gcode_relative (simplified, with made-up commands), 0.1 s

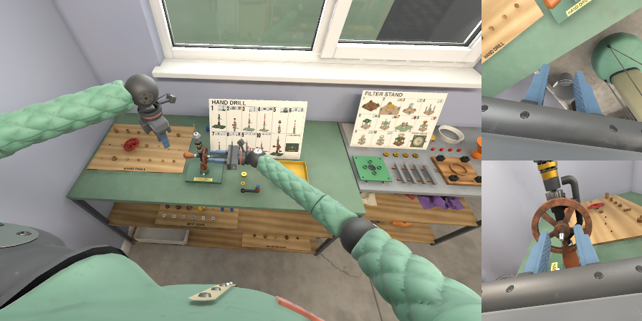R 687 305 145, -20 98 0, 98 20 0, 34. L 570 426 336, 0 0 -100, -56 -83 0, 34. Base. Camera 136 27 895, 59 15 -79, 25 -97 0

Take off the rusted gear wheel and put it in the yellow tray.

T1 G91 G1 X-1.5 Y4.1 Z0.5
